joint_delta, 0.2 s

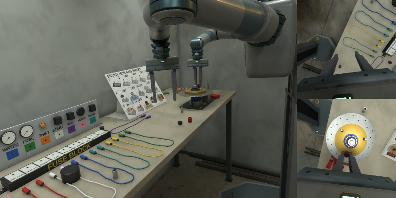R joints 99 58 -109 140 -96 79 -9, 405 -265 127, 0 0 -100, 100 1 0, 18. L joints 113 64 -114 135 -85 80 3, 428 312 184, 0 0 -100, 91 42 0, 70. Torso joints 711. Base. Camera 130 1095 394, 42 -88 -24, -91 -41 -9

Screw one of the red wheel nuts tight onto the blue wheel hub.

R495500506499501504829482 L501500500500501501500500 B500500500
